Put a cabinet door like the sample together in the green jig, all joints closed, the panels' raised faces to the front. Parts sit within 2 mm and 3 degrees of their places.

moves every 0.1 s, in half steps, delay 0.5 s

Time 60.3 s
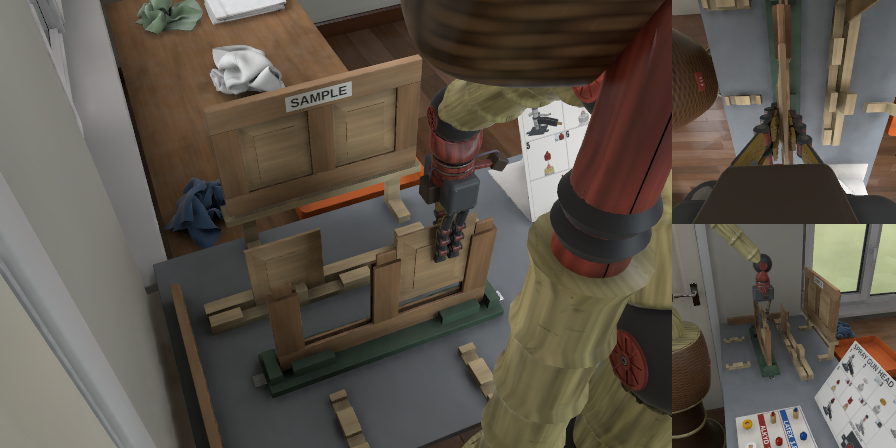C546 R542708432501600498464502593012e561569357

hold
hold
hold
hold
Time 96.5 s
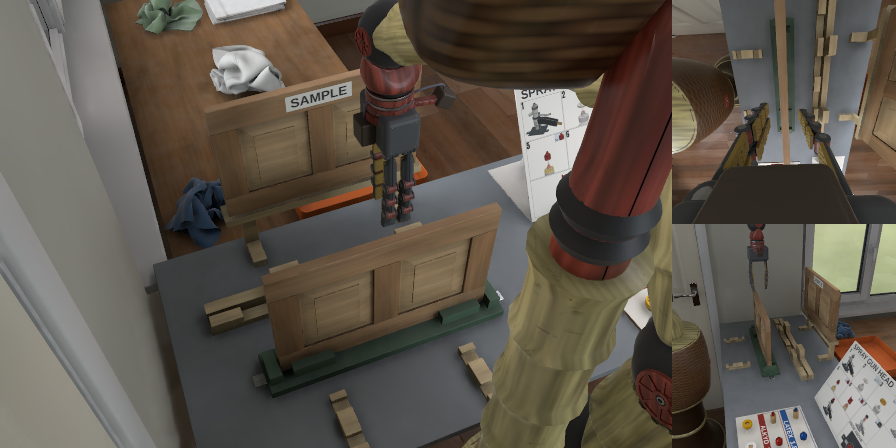C546 R516667423500600500464500593048e562560336

done
